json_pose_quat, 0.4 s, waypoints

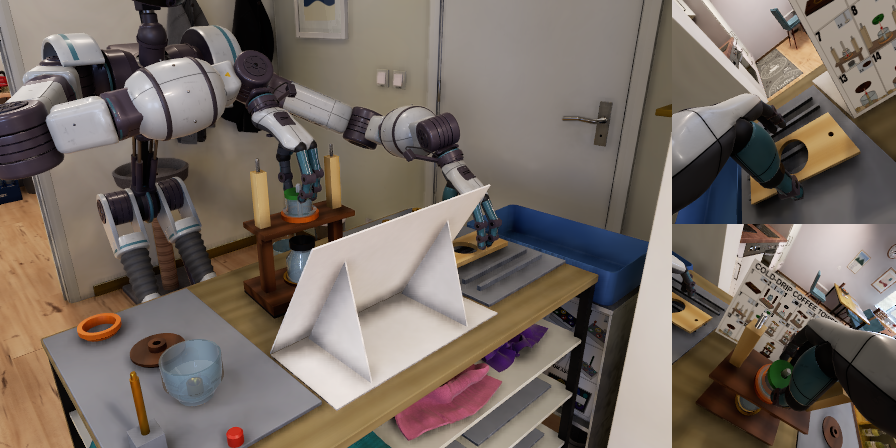R 677 42 238, 3 -1 -100, 100 -2 3, 52, tips 21 22 153, 31 95 155, 5 94 155. L 825 415 71, 0 0 -100, -100 4 0, 106, tips 21 5 154, 34 -121 155, 9 -121 154. Base. Camera 1548 -568 588, -72 58 -38, 64 77 -3
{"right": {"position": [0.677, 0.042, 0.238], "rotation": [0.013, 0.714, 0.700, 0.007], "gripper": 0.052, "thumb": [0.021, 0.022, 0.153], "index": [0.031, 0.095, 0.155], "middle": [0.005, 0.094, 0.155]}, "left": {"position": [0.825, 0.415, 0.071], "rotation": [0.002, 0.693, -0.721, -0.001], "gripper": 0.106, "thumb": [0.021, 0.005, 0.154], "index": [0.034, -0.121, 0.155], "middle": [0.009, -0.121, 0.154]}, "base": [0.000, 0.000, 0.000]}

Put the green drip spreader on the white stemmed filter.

{"right": {"position": [0.677, 0.042, 0.237], "rotation": [0.013, 0.707, 0.707, 0.007], "gripper": 0.050}, "left": {"position": [0.825, 0.416, 0.048]}}
